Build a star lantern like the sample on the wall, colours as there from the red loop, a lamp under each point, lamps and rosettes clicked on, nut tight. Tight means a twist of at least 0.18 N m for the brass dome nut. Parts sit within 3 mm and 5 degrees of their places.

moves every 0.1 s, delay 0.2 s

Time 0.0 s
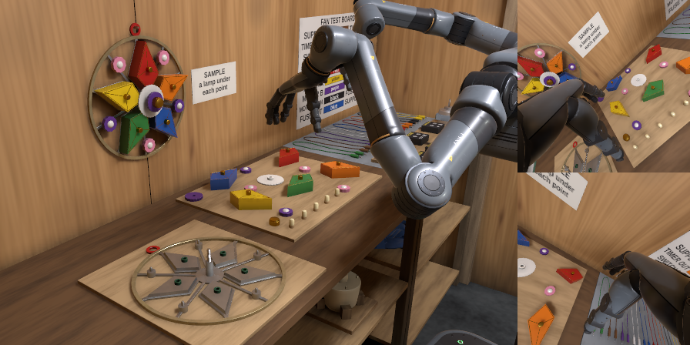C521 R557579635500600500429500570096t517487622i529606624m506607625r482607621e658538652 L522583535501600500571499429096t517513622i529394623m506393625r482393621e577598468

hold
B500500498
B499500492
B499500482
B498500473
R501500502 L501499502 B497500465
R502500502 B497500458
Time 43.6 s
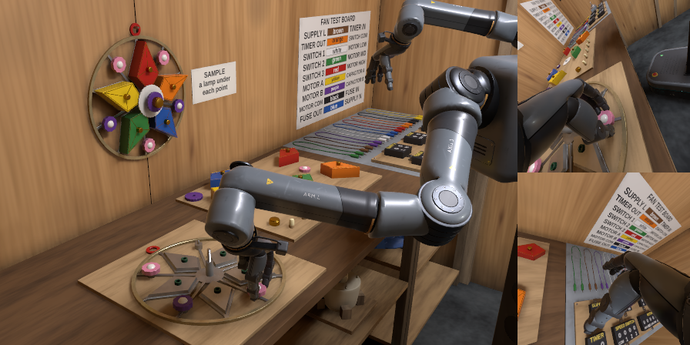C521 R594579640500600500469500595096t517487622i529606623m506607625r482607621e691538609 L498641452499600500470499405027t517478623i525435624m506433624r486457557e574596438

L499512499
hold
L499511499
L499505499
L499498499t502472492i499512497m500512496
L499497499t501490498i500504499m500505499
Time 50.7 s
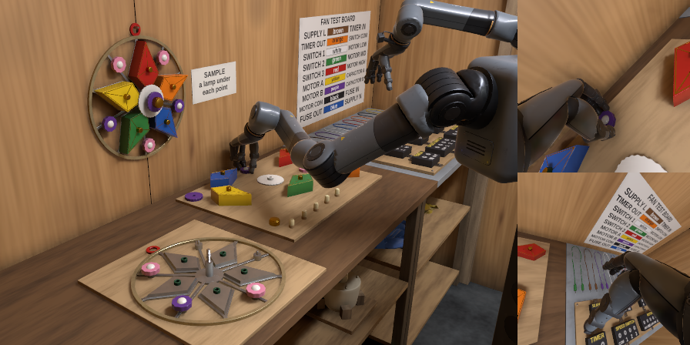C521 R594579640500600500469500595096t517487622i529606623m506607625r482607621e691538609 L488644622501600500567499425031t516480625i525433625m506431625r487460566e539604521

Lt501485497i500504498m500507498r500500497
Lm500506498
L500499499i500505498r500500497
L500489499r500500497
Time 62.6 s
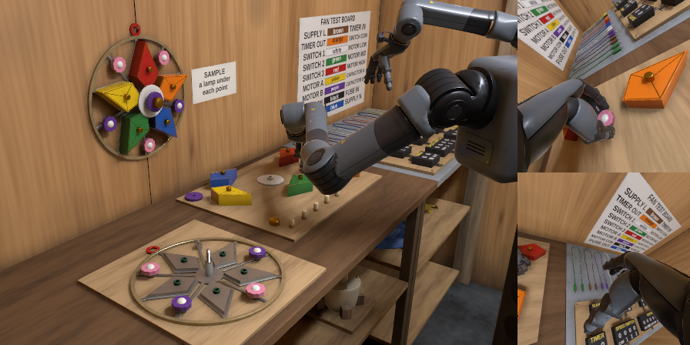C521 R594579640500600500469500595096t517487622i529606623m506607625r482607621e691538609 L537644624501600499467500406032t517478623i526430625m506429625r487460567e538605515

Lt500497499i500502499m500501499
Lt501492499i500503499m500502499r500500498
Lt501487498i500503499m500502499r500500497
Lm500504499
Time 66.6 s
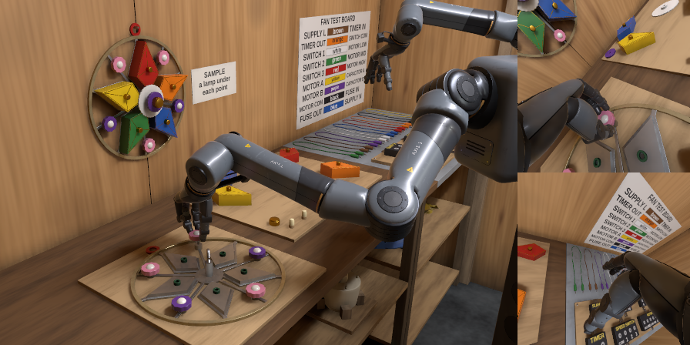C521 R594579640500600500469500595096t517487622i529606623m506607625r482607621e691538609 L464636499501600500553499415028t516477623i525433625m506431625r486458556e558601451

hold
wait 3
L501502500
L501505500500500501500
L501507500
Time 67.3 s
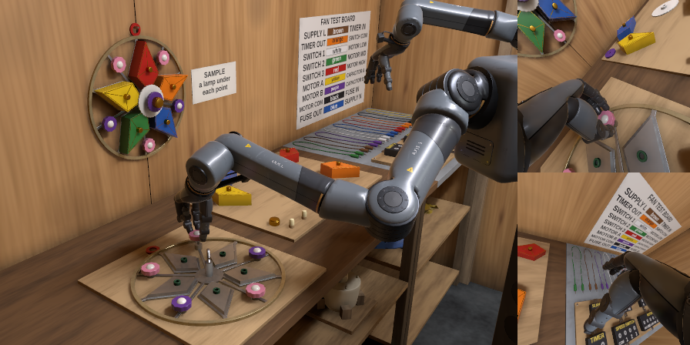C521 R594579640500600500469500595096t517487622i529606623m506607625r482607621e691538609 L464636499501600500553499415029t516477624i525433625m506431625r486458556e558601451

L501507501
L500506501
L500505500
L500503500
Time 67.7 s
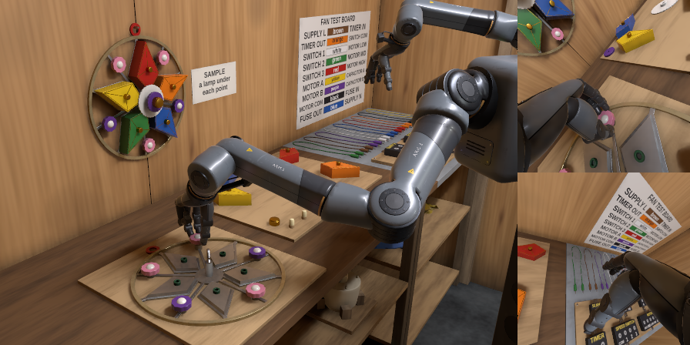C521 R594579640500600500469500595096t517487622i529606623m506607625r482607621e691538609 L465638499500600500553500415029t516477624i525433625m506431625r486458556e559602451

L500501500
hold
hold
L500503500t502485497i500507499m500507498r500500501
L500506500t503477493i499511497m500511496
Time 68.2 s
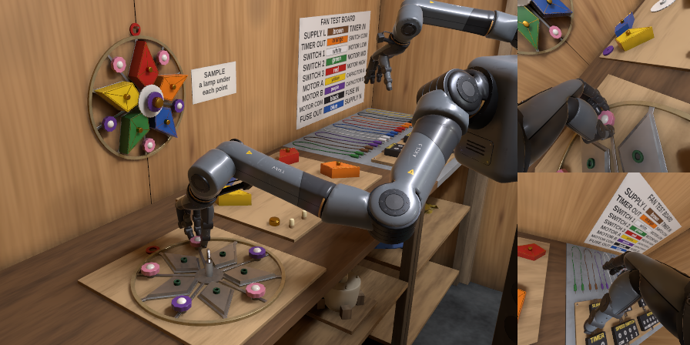C521 R594579640500600500469500595096t517487622i529606623m506607625r482607621e691538609 L465640499500600500553500415029t516477624i525433625m506431625r486458556e559602451

L500509500t503472491i499513496m500513495
L500512500t504469489i499515495m500514494
L500513500t504466487i499516494m500516494r500500499
L500514499t504464486i499516494m500516494
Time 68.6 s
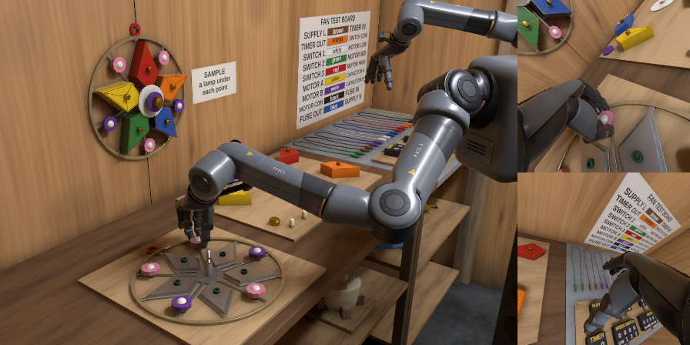C521 R594579640500600500469500595096t517487622i529606623m506607625r482607621e691538609 L465641499499600500553500415027t517476623i525434625m506432624r487458557e559602452

L500514500
Lt504465487i499517495m500516494
hold
hold
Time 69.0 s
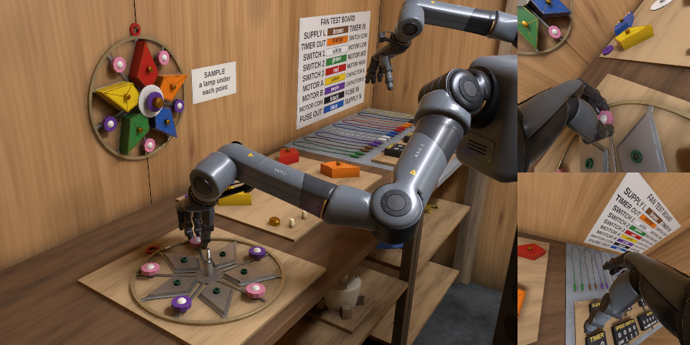C521 R594579640500600500469500595096t517487622i529606623m506607625r482607621e691538609 L465641499499600500553501415026t517476623i525435624m506432624r486458556e559603452

L500506499
L500499499t503473491i499512496m500512496
L499498499t501491498i500505499m500505499
L500497500t500501500i500500499m500500499
Lt500501500i500499500m500499500
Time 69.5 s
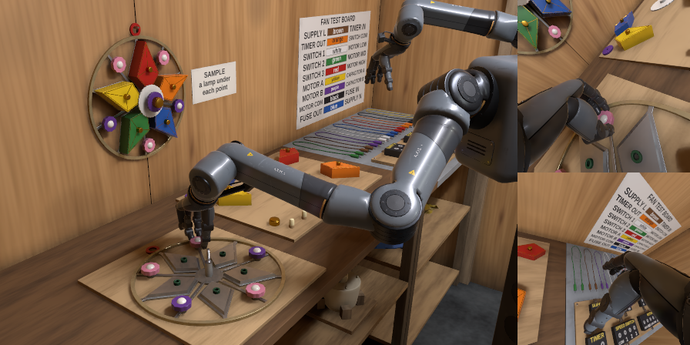C521 R594579640500600500469500595096t517487622i529606623m506607625r482607621e691538609 L465641499499600500553500415026t517476623i525435624m506432624r486458556e559603452

Lt500501500i500498500m500498500
L500498500t500501500i500498500m500498500
Lt500505500i501493500m500495500r500501502
Lt500506500i501492500m500493500r500501505
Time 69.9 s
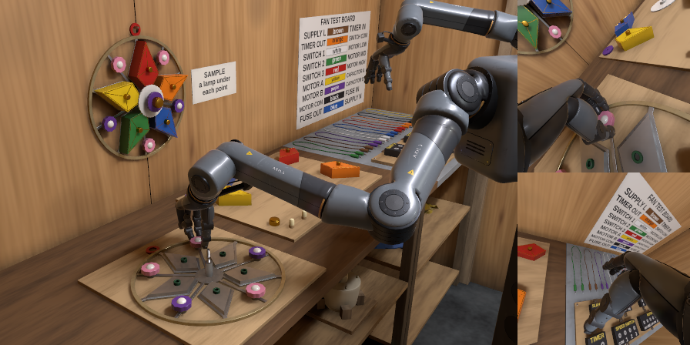C521 R594579640500600500469500595096t517487622i529606623m506607625r482607621e691538609 L465640500500600500553500415031t517479623i525433624m506430624r486458556e559602451

Lt500504500m500495500r500501505
Lt500497500i500501500m500501500r500501508
L501492500500501500500t500493500i500504500m500504500
L503481501500502500500
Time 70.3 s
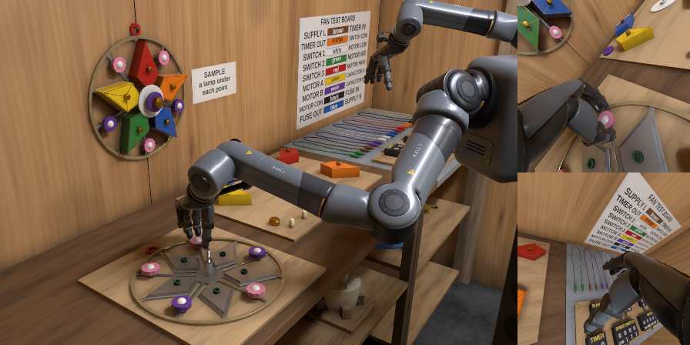C521 R594579640500600500469500595096t517487622i529606623m506607625r482607621e691538609 L465640499500600500553500415043t517484624i526425624m506424624r487459561e559602451

L510472504501505501500t500495500i500504500m500504500
L519466509502509501500t500496500i500504500m500504500
L530470514502512501500t500496500m500504500
L539479519502513500500t500499500i500501500m500501500
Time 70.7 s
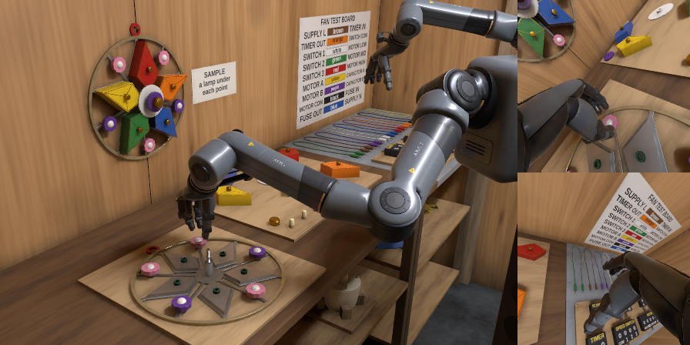C521 R593579640500600500469500595096t517487622i529606623m506607625r482607621e691538609 L466633500499600500549501413032t517477624i526429624m506428624r487460566e559600450

L544488521502513500500t501489498i500505499m500504499r500500499
L545495522503512500500t500499500i500501500m500502500r500500501
L545499523503512500500t500492498i500503499m500504499r500500499
L547501523503513500500t499504501i500498501m500500501r500500501
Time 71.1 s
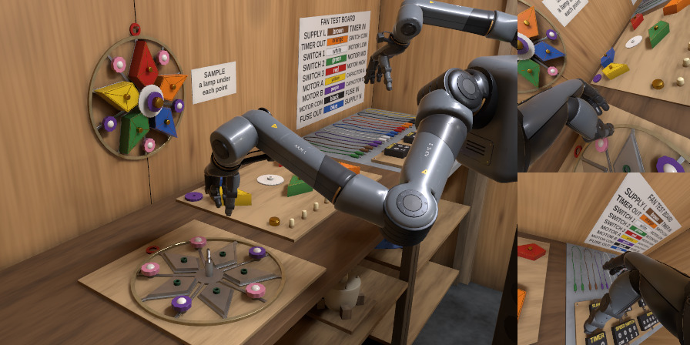C521 R594579640500600500469500595096t517487622i529606623m506607625r482607621e691538609 L482623507498600503532504405024t517473623i525433624m506432624r487460566e565601446

L546502523503513499500m500499501
L546503523502513499500t500505501
L543508521502512499500
L538513519503511499500
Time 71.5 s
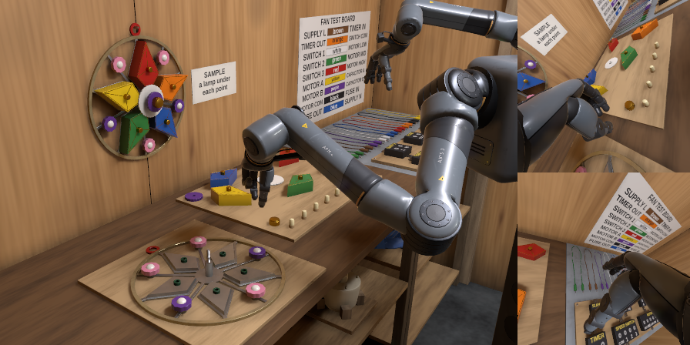C521 R594579640500600500469500595096t517487622i529606623m506607625r482607621e691538609 L502623517499600508514508401021t517471623i525433625m506434624r487460567e575604444

L527516513502509499500
L514516507501505499500
L505511503
L501504501
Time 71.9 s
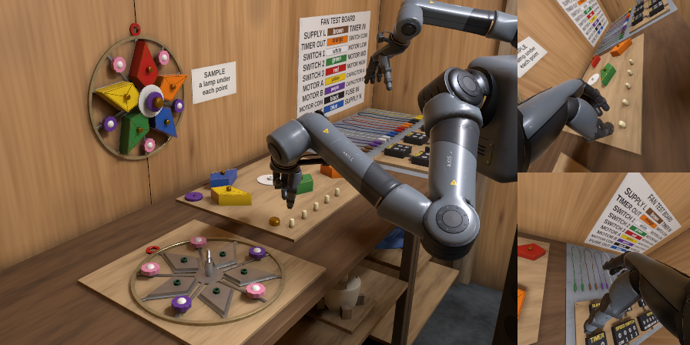C521 R594579640500600500469500595096t517487622i529606623m506607625r482607621e691538609 L519628524501599511498511401024t517474623i525433625m506433625r487460567e583606443

hold
hold
hold
hold
hold
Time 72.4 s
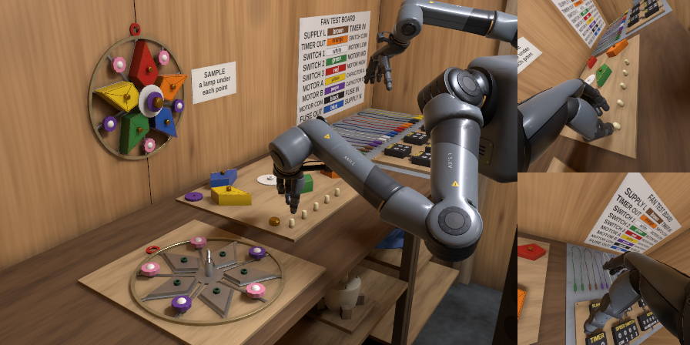C521 R593579640500600500469500595096t517487622i529606623m506607625r482607621e691538609 L520631524502599511497511401024t517474623i525433625m506433625r487460567e584607443

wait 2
L500506500
L500512500500501501500
L500517500
L500519500
L500517500
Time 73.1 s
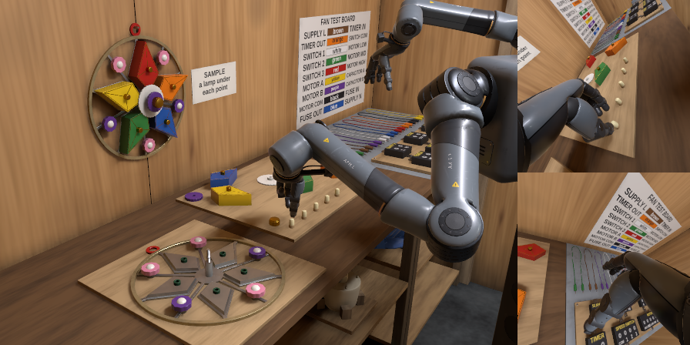C521 R594579640500600500469500595096t517487622i529606623m506607625r482607621e691538609 L520633525501599511497511401024t517474623i525433625m506433625r487460567e585607444

L500514500t500497500i500504500m500503500
L500509500t500495500i499506500m500505500
Lt500495500i499506500m500505500
Lt500495500i499506500m500505500
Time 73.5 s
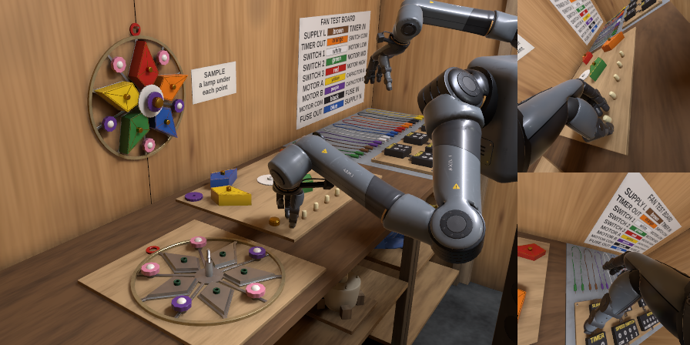C521 R594579640500600500469500595096t517487622i529606623m506607625r482607621e691538609 L520640524501599511496511401023t517473624i525433625m506434625r487460567e587608445

Lt500496500i499506500m500505500
Lt500496500i499506500m500505500
Lt500496500i499507500m500505500
Lt500501500i500505500m500506500
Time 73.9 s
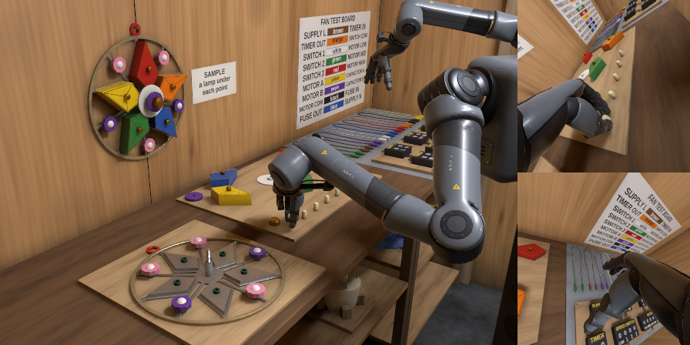C521 R594579640500600500469500595096t517487622i529606623m506607625r482607621e691538609 L520641525501599511496511401008t517466624i524442625m506441625r487460567e587609445

Lt500497499i500503499m500502499r500500499
Lt501492498i500504498m500502498r500500497
L500501499t501490497i500503498m500502498
Lt501490497i500505498m500504498r500500497
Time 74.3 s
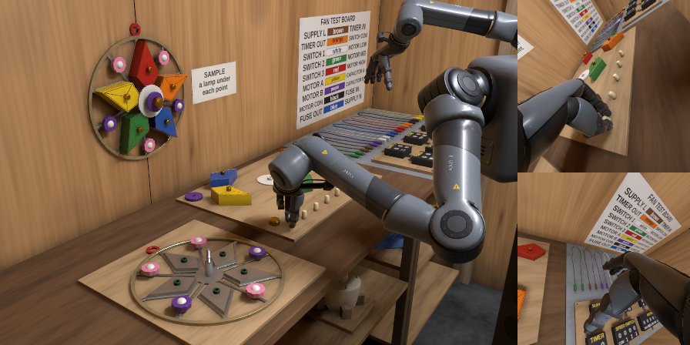C521 R594579640500600500469500595096t517487622i529606623m506607625r482607621e691538609 L520641525501599511496511401006t517467624i524446626m506444625r487460567e587609445

Lr500500497
L500498500r500500497
L500489500r500500497
L499478499500499500500
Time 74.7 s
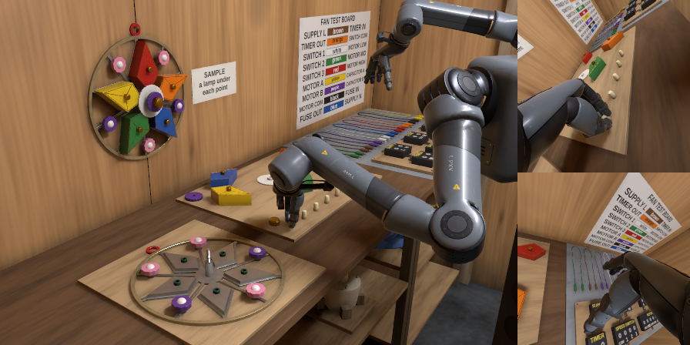C521 R594579640500600500469500595096t517487622i529606623m506607625r482607621e691538609 L520641524501599511496511401004t517465623i524445625m506443625r487459562e587609445

L494468495500497500500r500500497
L487462489500494500500
L477467482500491500500
L468477475500489500500r500499498
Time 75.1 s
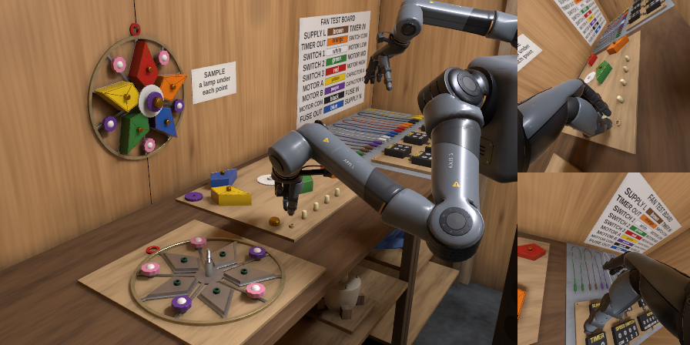C521 R594579640500600500469500595096t517487622i529606623m506607625r482607621e691538609 L519633524500599511498511401004t517465623i524445625m506443625r487459560e585607443

L462487471500488499500
L461495469500487500500
L461499468500487500500r500498499
L461500468500488500500
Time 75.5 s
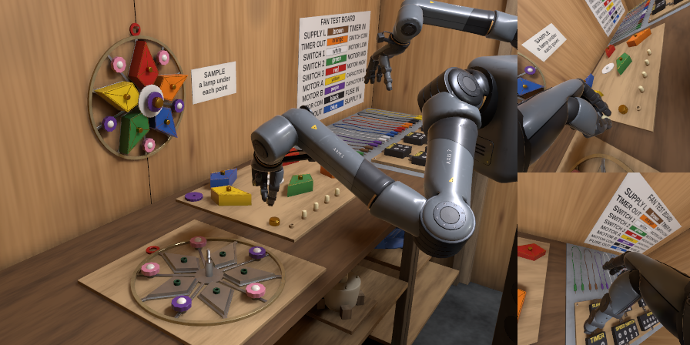C521 R594579640500600500469500595096t517487622i529606623m506607625r482607621e691538609 L503622513499599511516511402004t517465623i524445625m506443625r487459557e579604442

L460500469500488501500
L460500469500487501500
L460501469499487500500
L461502469499487500500
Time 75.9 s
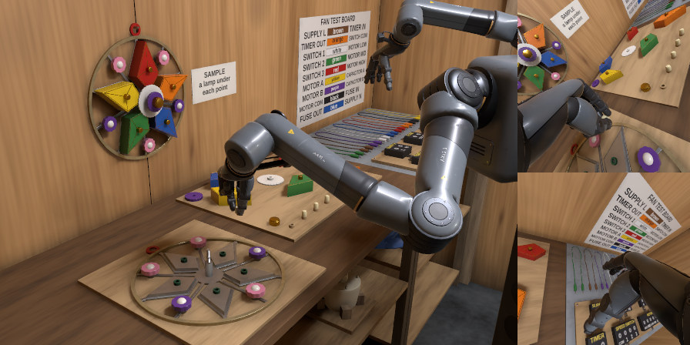C521 R594579640500600500469500595096t517487622i529606623m506607625r482607621e691538609 L485622500497599511534511407004t517465623i524445625m506443625r486457556e573602443

L461506470500487501500
L463512471500488501500
L469521475499488501500
L477528483499489501500
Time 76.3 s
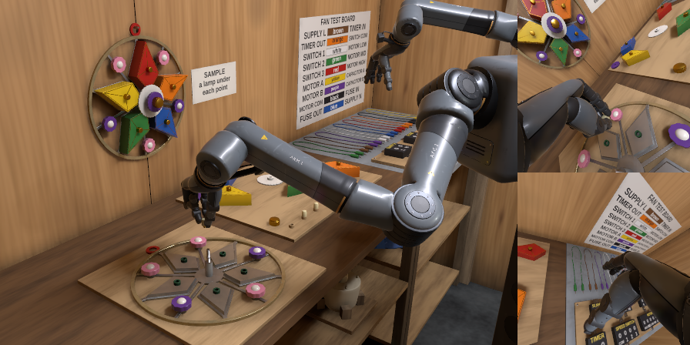C521 R594579640500600500469500595096t517487622i529606623m506607625r482607621e691538609 L468623487495599510552511415004t517465623i524445625m506443625r486457556e566600445

L487526491499493501500
L496518497499497501500
L500511499
hold
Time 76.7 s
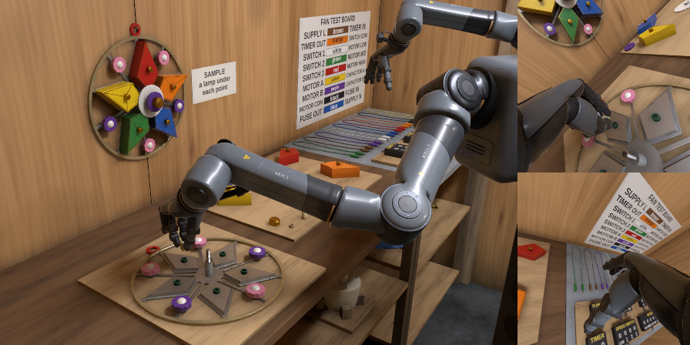C521 R593579640500600500469500595096t517487622i529606623m506607625r482607621e691538609 L459633481494599509562511422004t517465623i524445625m506443625r486457556e562601448

hold
hold
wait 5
L500503501498500499500
L500506501497500498500
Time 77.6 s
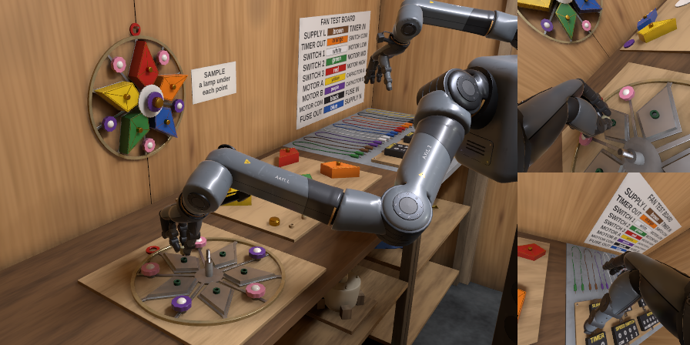C521 R594579640500600500469500595096t517487622i529606623m506607625r482607621e691538609 L459635480493599509562511423004t517465623i524445625m506443625r486457556e562602449

L500507501
L500507501499500500500
L500504500499500500500
hold
